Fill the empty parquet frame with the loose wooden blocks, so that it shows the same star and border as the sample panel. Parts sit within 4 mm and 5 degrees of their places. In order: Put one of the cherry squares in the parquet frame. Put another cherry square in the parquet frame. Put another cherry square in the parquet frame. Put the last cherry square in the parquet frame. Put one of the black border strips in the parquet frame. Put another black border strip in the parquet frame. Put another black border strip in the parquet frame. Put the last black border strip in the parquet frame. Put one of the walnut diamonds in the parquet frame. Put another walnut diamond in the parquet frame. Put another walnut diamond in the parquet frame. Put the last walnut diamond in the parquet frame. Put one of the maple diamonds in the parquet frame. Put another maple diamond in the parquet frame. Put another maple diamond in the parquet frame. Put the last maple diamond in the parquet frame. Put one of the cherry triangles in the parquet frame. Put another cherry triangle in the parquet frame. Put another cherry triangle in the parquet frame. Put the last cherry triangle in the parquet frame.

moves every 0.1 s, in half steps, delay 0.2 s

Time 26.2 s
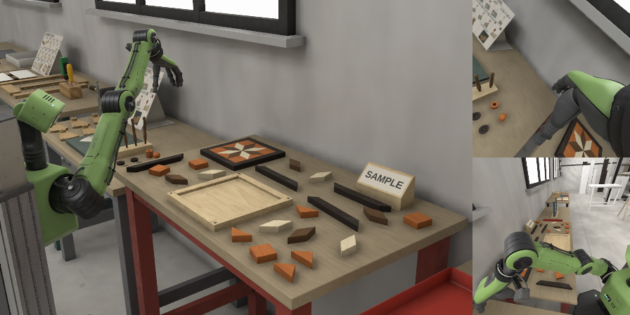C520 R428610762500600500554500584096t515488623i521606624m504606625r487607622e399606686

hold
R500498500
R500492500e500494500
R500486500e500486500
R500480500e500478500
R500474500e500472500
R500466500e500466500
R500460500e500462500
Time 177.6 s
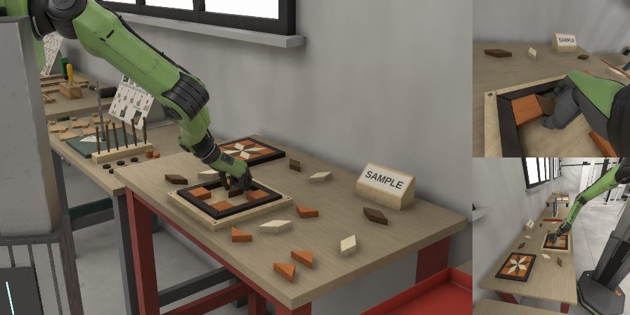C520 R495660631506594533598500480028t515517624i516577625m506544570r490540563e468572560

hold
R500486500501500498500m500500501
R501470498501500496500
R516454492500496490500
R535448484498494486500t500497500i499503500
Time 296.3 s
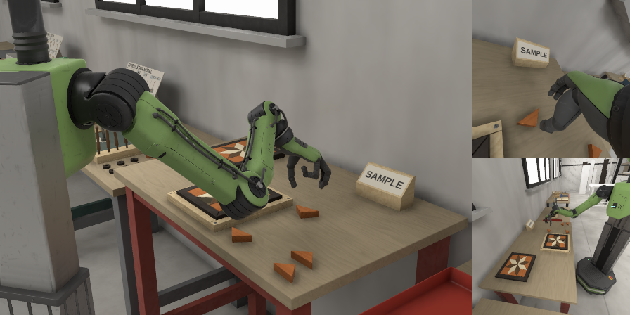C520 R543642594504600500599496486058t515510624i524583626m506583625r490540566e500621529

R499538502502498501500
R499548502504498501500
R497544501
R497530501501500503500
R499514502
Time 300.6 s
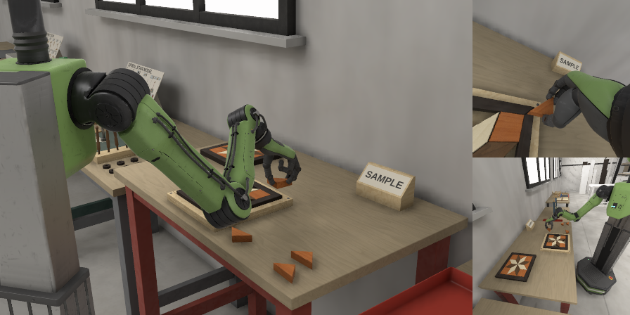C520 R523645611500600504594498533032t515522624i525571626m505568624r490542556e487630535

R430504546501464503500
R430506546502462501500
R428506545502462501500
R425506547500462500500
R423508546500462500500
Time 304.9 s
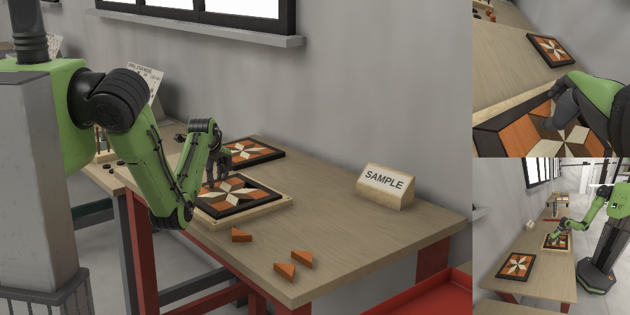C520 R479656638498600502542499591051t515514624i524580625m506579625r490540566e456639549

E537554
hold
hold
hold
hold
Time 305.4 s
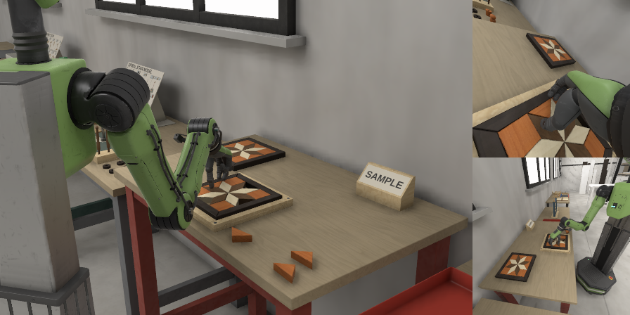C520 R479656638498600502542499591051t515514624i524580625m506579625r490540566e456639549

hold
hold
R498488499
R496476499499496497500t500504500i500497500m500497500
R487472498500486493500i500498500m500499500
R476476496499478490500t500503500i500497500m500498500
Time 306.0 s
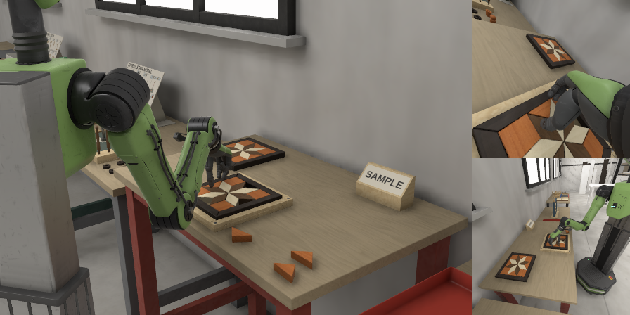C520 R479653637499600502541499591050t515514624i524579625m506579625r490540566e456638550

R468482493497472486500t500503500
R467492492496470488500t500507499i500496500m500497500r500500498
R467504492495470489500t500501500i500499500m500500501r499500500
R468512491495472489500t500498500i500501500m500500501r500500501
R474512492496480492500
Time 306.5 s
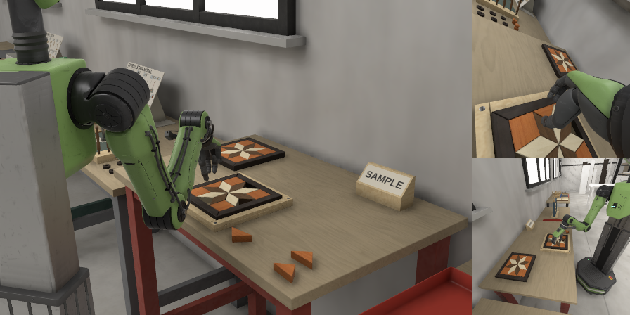C520 R472650636509600501517498598039t515521624i524575625m506576625r490540565e450639550

R482508495496486495500i500501500
R492506497
hold
hold
hold
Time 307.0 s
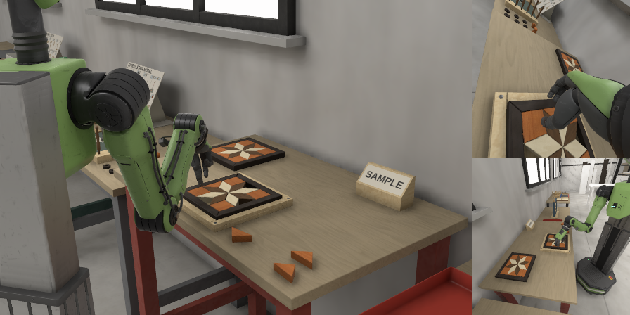C520 R468652634514599499506500600044t515517624i524576625m506577626r490540566e447640549

B500500498
B500500490
B500500479
B500500468
B500500458
B500500449
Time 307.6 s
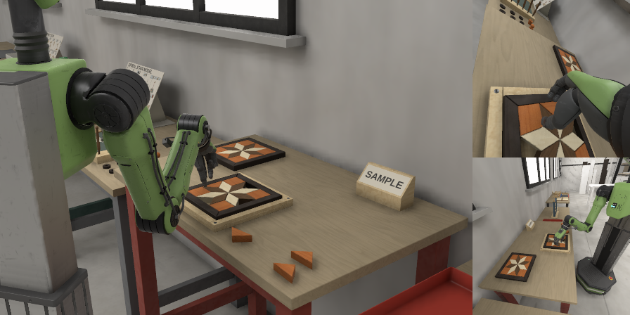C520 R475652630513599499511500599044t515517624i524576625m506577626r490540566e449640546

R501500498 B500500441
B500500434
B500500428
B500500424
B500500421
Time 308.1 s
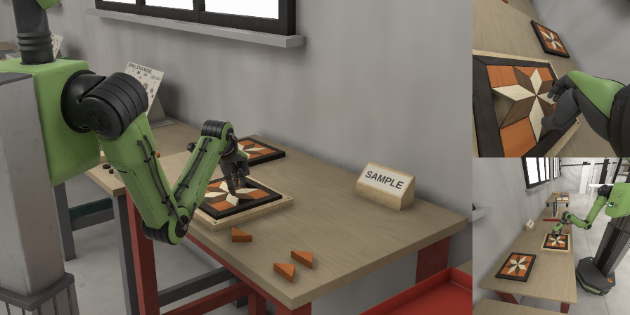C520 R500652608513599496534500594044t515517624i524576625m506577626r490540566e456640533

B500500420
B500500421
B500500422
B500500425
B500500430
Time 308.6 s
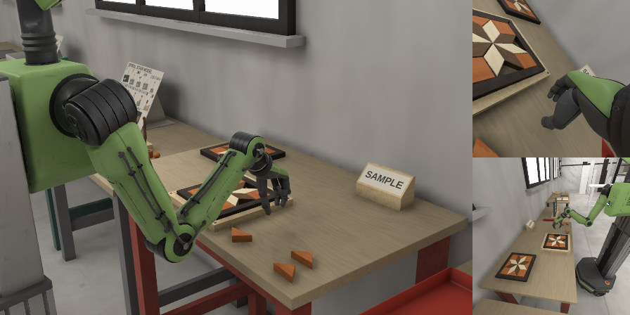C520 R524652573511599492560500580044t515517624i524576625m506577626r490540566e459640514

B501500437
B501500444
B500500453
B500500463
B500500473
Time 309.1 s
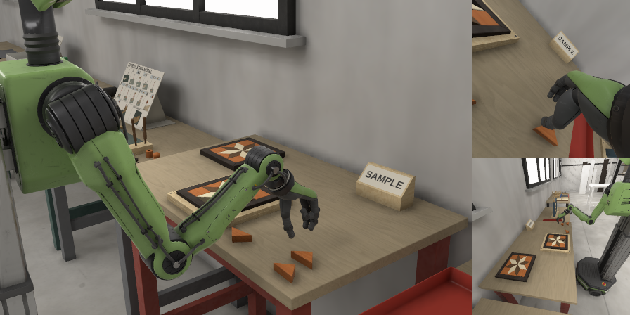C520 R534652542509599490576500565044t515517624i524576625m506577626r490540566e458640499

R500498502 B500500483
R501500504
hold
hold
hold
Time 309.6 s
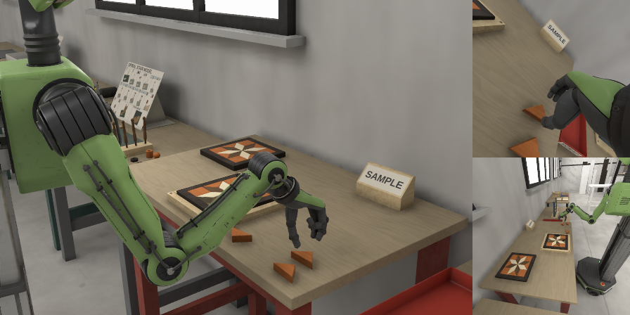C520 R536652535508599489580500560044t515517624i524576625m506577626r490540566e457640496

hold
R500512500
R500526500
R500536500
R500540500
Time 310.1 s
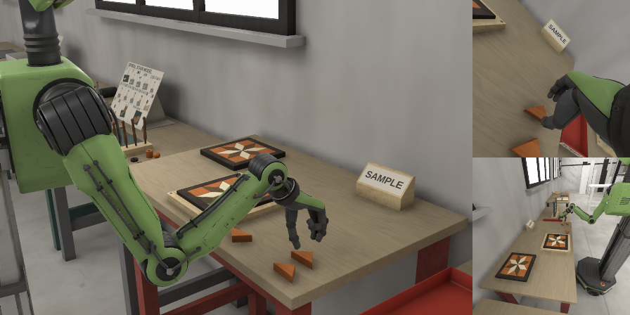C520 R536655535508599489580500560044t515517624i524576625m506577626r490540566e456640496

R500536500
R498526501
R500512500
hold
hold
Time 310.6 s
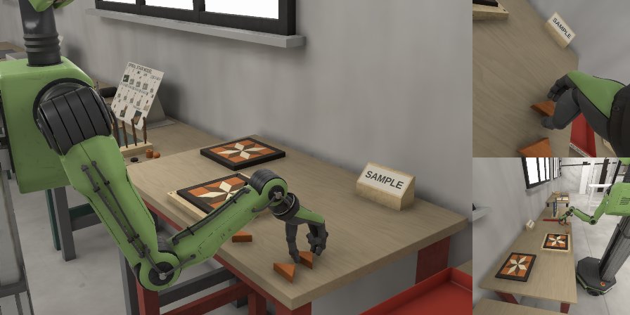C520 R536663535508599489580500560044t515517624i524576625m506577626r490540566e454642494

Rt500504500i500496500m500495499
Rt500512500i500488500m500487499
Rm500488500
Rt500504500i500495500m500496500
Rt500503499i500500499r500500499
Rt501508498i499498499m500499498r500500497
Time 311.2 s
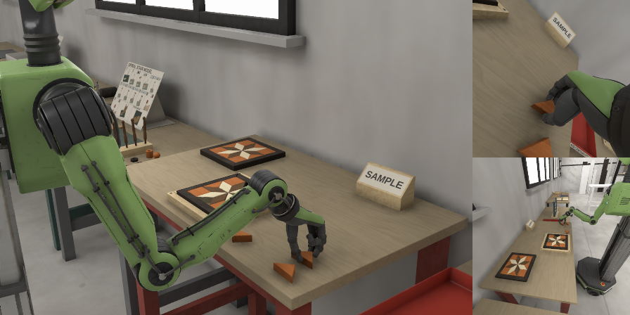C520 R536663535508599489580500560027t515525625i524567626m506567626r490540566e454642494

Rt501511497i499496499m500496498
Rt501509498r500500497
Rt501510498i499493499m500494499r500500497
Rr500500497
Rr500500497
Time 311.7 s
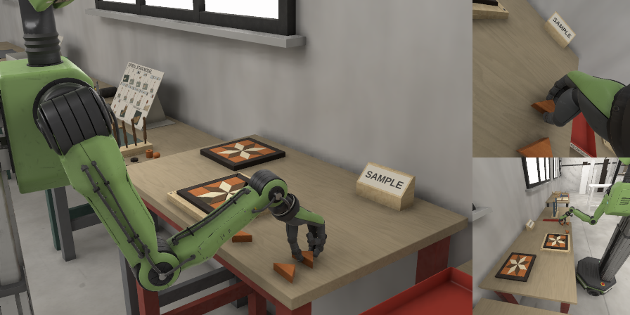C520 R536663535508599489580500560026t515527624i524568625m506567625r490540562e454642494

R501498502m500495498r500500497
R501486502
R501468504500498500500r500501497
R510450520499494498500
R522438541501490498500
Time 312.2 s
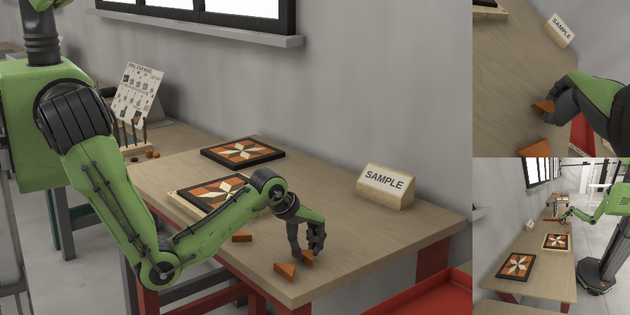C520 R536659535508599489579500561025t515526624i524567625m506566625r490541558e455641495

R530446562502486499500t500511497r500501499
R532462574502484499500
R525488564502486499500
R513508544502492499500
R504512522501496502500
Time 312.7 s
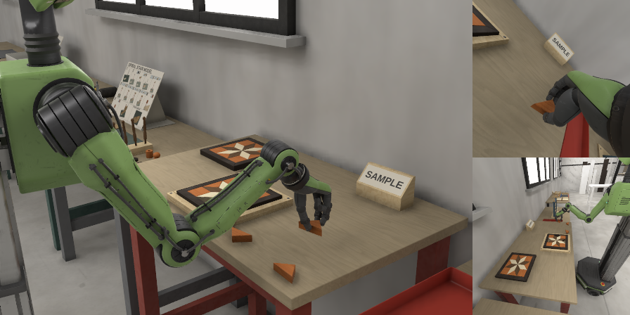C520 R543648550510599492572498570025t515527624i524567625m506567625r490542556e465634507

hold
hold
R499500502
B500500499
R500500500 B500500496
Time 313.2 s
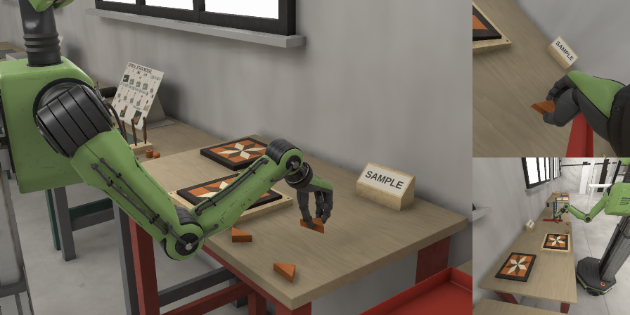C520 R544650553510599492570499571025t515527624i524567625m506567625r490542556e465633509

B500500489
B500500480
B500500472
R499500498 B500500464
B500500457
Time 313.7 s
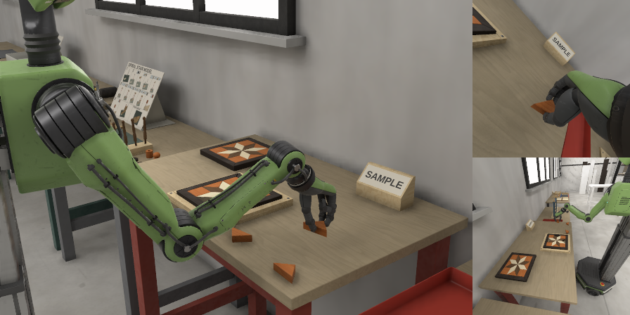C520 R546650545509599492574499567025t515527624i524567625m506567625r490542556e465633505

R499500498 B500500450
B500500444
B500500439
B500500433
B500500428
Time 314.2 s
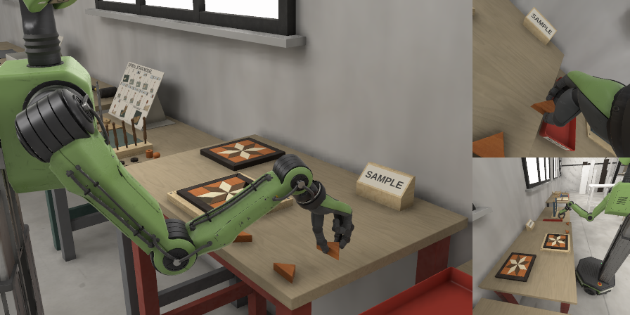C520 R549650515508599490586499552025t515527624i524567625m506567625r490542556e462633492

B500500425
R499500498 B500500422
B500500419
B500500417
B500500416
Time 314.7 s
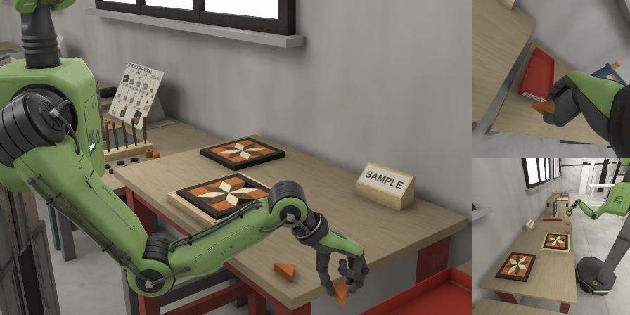C520 R544650471504599488597499525025t515527624i524567625m506567625r490542556e454633473

B500500415
B500500417
B500500419
B500500421
B500500423
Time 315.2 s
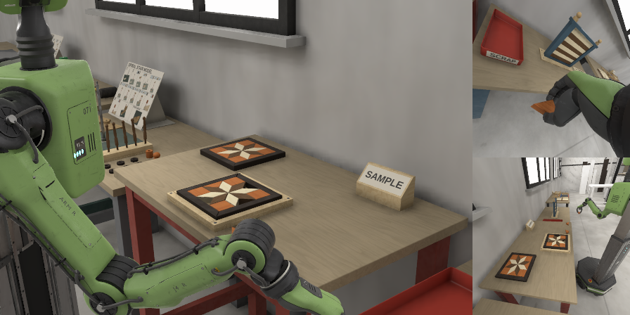C520 R524650427501599488600499494025t515527624i524567625m506567625r490542556e439633457

B500500427
B500500432
B500500438
B500500443
B500500450
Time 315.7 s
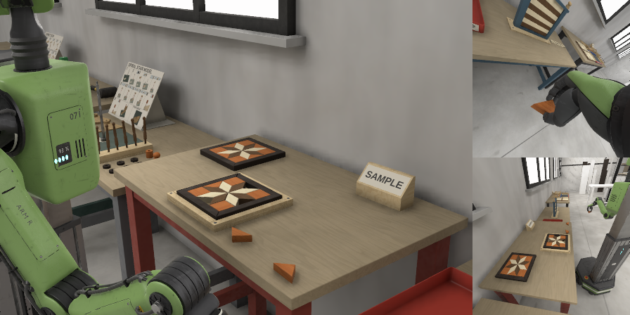C520 R497650396497599488595499468025t515527624i524567625m506567625r490542556e423633447

B500500457
R502498500 B500500464
Rt502510498r499501500 B500500470
B500500478
B500500487
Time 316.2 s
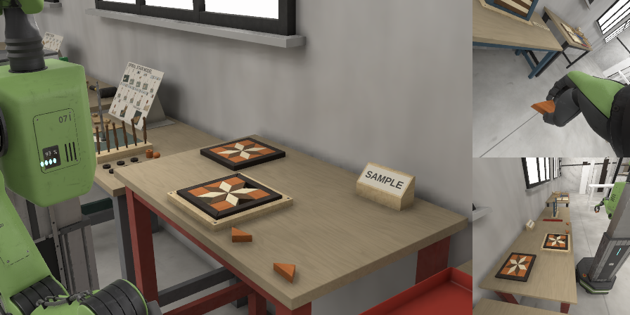C520 R478650381496599488589499454025t515527624i524567625m506567625r490542556e413633443

R502500500
B496500500
B488500501
B478500502
R496496504498500498500 B468500502
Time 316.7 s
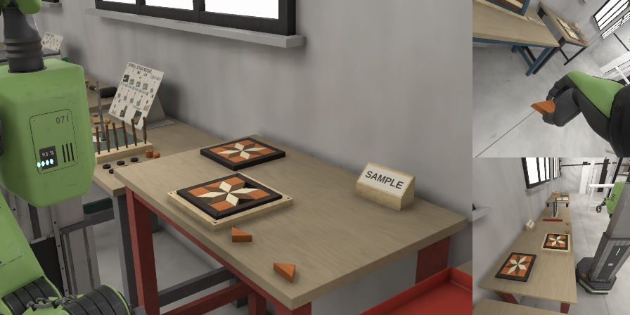C520 R475651380495599489588499452025t516526624i524567625m506566625r489543556e410633444

B460500502
B453500503
B447500503
Rt500510497 B442500503
B437500504
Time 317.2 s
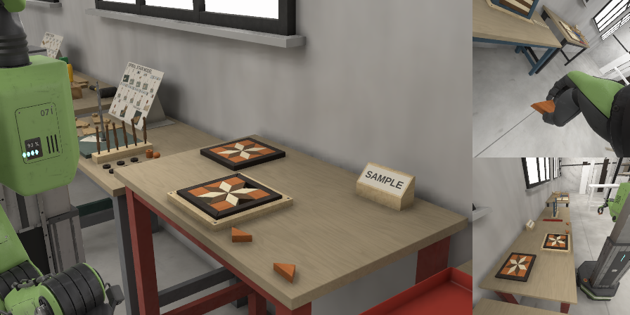C520 R461650398496599488588498452025t516526624i524567625m506566625r489543556e396633462

B433500504
B431500504
B430500504
B430500504
B431500504
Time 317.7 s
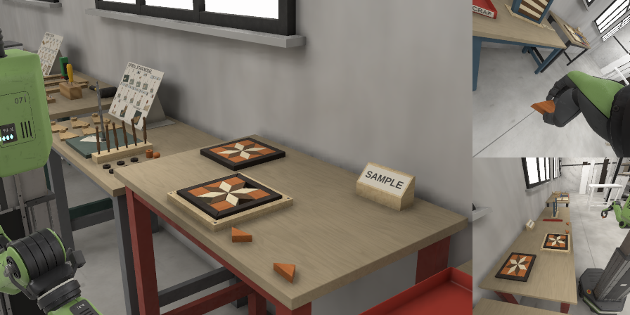C520 R439650426496599488588498453025t515526624i524567625m506566625r489543556e373633489

B434500504
R500500500 B438500504
B443500503
B449500503
B456500502
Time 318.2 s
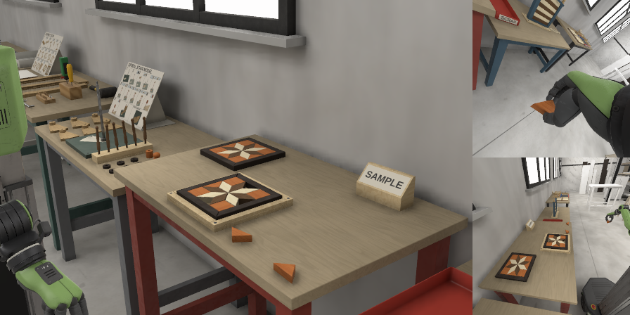C520 R417650454496599488589498455025t515526624i524567625m506566625r489543556e350633515

B464500502
B472500501
B480500501
B489500501
B497500502
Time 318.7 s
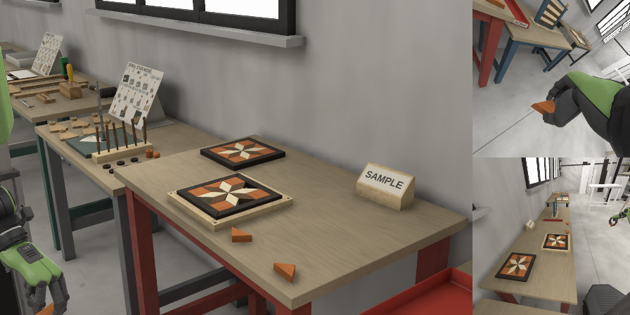C520 R405650468497599488589498455025t515526624i524567625m506566625r489543556e338633529

B501500507
B501500516
B500500527
B500500536
R502498502 B500500544
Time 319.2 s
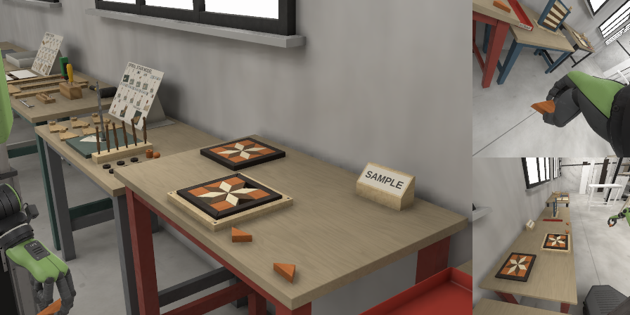C520 R411650472497599488591498460025t515526624i524567625m506566625r489543556e341633530

B500500552
R502502500 B500500560
B500500566
B499500571
B499500575
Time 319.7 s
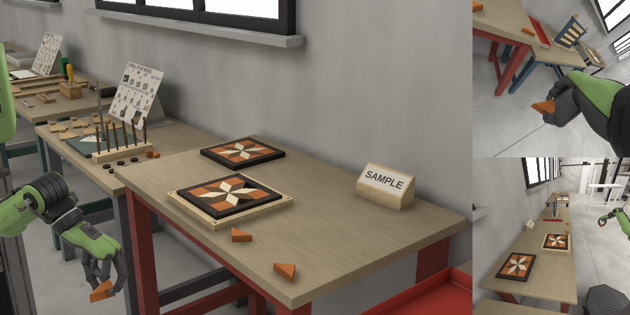C520 R434650494500599488598498479025t515526624i524567625m506566625r489543556e354633536

B500500578
R501500503 B500500581
Rt500510498i499494498 B500500582
B500500582
B500500581
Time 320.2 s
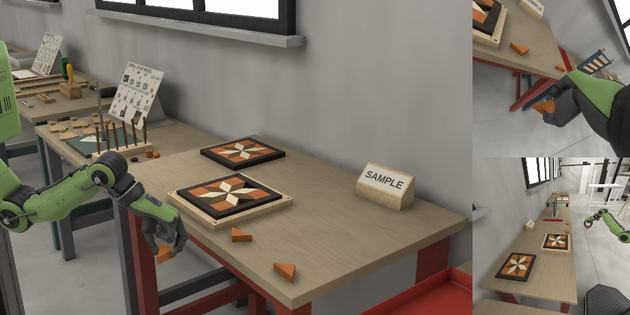C520 R459650532503599488600498509025t515526624i524567625m506566625r489543556e370633549

R500498500 B500500579
B500500576
B500500571
B500500567
B500500560
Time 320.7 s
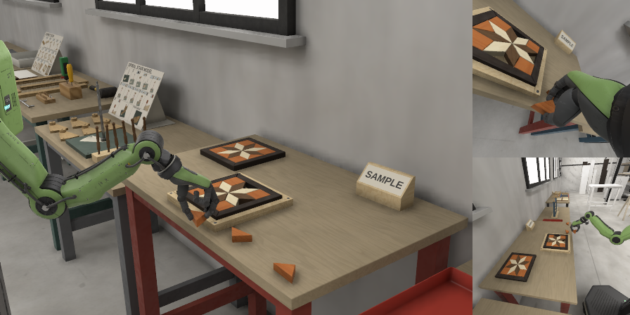C520 R472650575506599489593498537025t514526624i524567625m506566625r489543556e382633566

B500500553
R499500498 B500500545
B500500537
B500500528
B500500519
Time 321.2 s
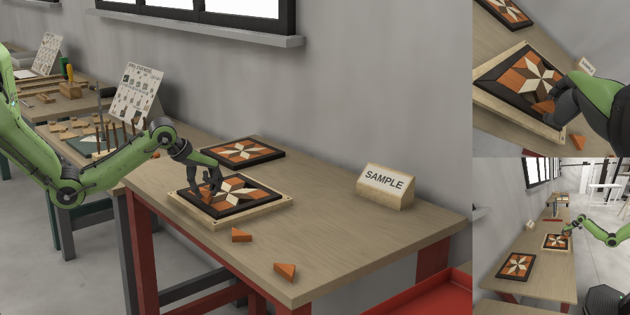C520 R473650605508599491584498554025t514526624i524567625m506566625r489543556e386633579

B500500509
R499500498
hold
hold
hold
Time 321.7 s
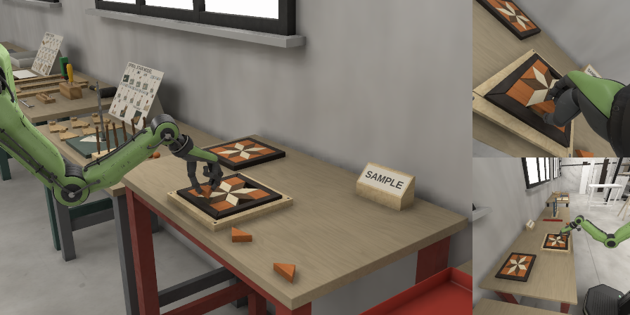C520 R473650610509599491582498557025t514526624i524567625m506566625r489543556e387633581

hold
R499504503
R501510506
R502514508501500502500
R501512506503502501500
hold
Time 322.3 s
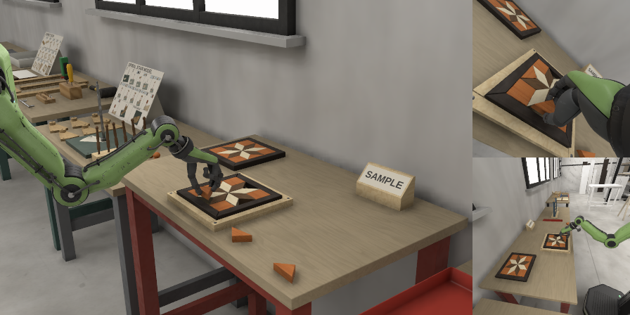C520 R473652611508599491582498557025t514526624i524567625m506566625r489543556e387633581

R500502500500500500500
hold
hold
R501502502
R501506502501500502500
R501508502
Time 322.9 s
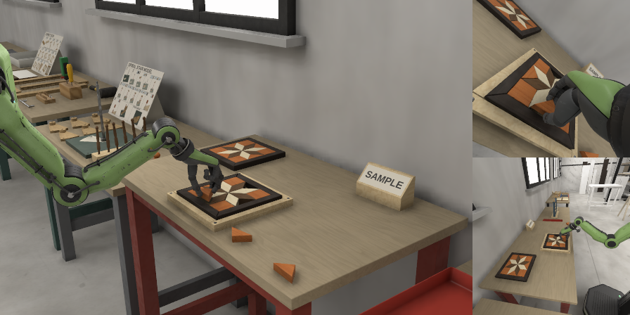C520 R473653611508599492583498556025t514526624i524567625m506566625r489543556e386633581

R500508500
R500510500
R500510500500500500500
R500506500
Rt502510498
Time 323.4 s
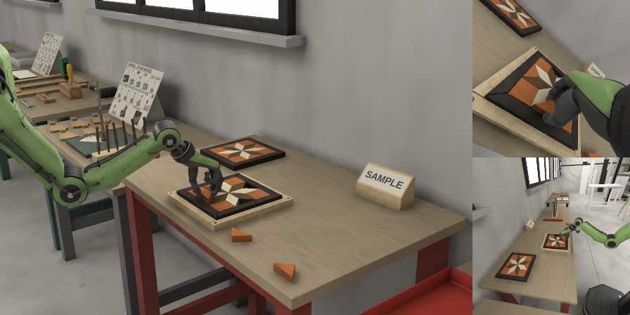C520 R473655612507599492583498556025t514526624i524567625m506566625r489543556e386633581

hold
R500500500
hold
Rt501505499i500497499m500498499
Rt499500500i500499500m500500501
Rt500499500i500502500m500502500
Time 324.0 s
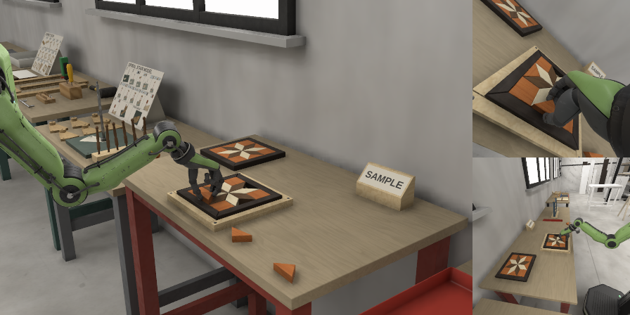C520 R473656611507599492583498556026t515526624i524567625m506566625r489543556e386634581

Rt500497500i500503500m500503500
Rt500496500i500504500m500504500
Ri500504500m500504500
Rm500504500r500499503
Rr501498506
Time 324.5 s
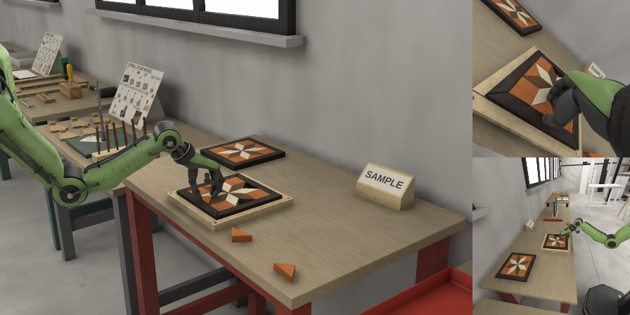C520 R473656611507599492583498556034t515521624i524571625m506571625r489543556e386634581

Ri500501500r501497507
Rt501499500r500498506
Rr500499504
hold
hold
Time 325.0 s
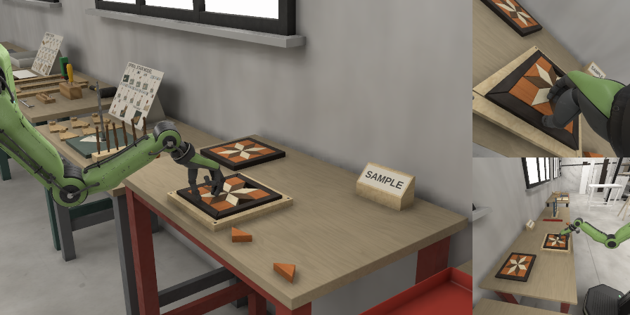C520 R473656611507599492583498556038t515520624i524573625m506573625r490540565e386634581

R501486497500502500500r500500501
R506472490503506501500t500495500i500505500m500505500
R517468471505518502500t500490500i500510500m500510500
R527472452505528502500
R536482434505532502500
R540492428505534502500
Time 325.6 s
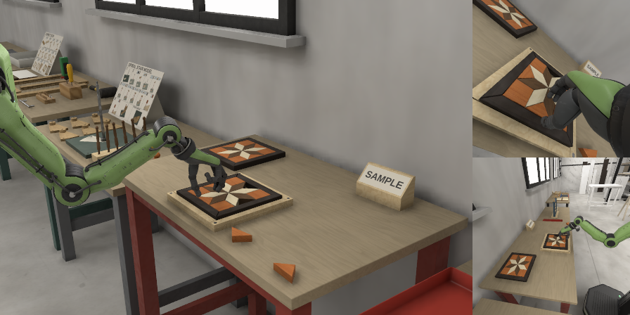C520 R476651607506600494588498548051t515514624i524580625m506580625r490540566e390632578

R538498425505534502500
R537498423504534500500
R536500421505536502500
R536500421505536502500
R534500420504534500500
